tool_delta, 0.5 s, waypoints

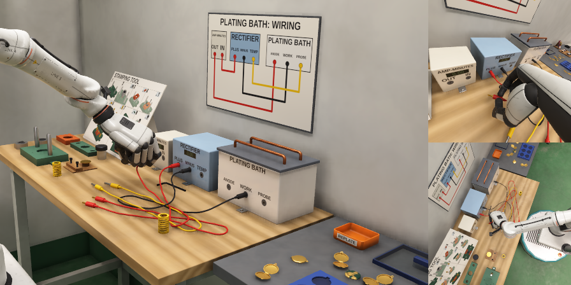R -214 472 1439, 5 95 32, 98 2 -21, 0, tips 25 52 155, 26 78 157, 9 64 89, -14 60 79, -31 60 72. Base. Camera 1323, 1 26 97, 100 -2 0

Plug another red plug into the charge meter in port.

R541493501486498539500t503525486i504477485m500499500r499501499l501500500 B500500500
